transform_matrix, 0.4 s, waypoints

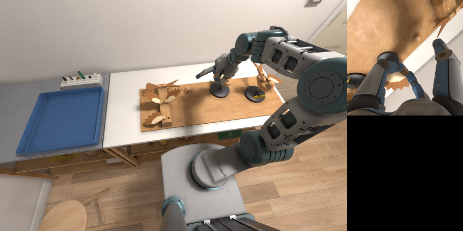R 496 -139 219, 40 7 -91, 91 -1 40, 14, tips 0 -16 156, 97 0 156, 0 16 156, -97 0 156. Base. Head -8 61. Camera 3 153 736, 48 -7 -87, -14 -99 0
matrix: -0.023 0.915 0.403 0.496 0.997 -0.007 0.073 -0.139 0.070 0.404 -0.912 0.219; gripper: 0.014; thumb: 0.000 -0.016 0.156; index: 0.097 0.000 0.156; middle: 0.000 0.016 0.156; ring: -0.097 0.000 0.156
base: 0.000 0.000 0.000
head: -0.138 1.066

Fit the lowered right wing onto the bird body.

matrix: -0.011 0.994 0.111 0.547 0.997 0.003 0.073 -0.233 0.072 0.112 -0.991 0.213; gripper: 0.000; thumb: 0.000 0.001 0.146; middle: 0.000 -0.011 0.139
head: -0.141 1.064
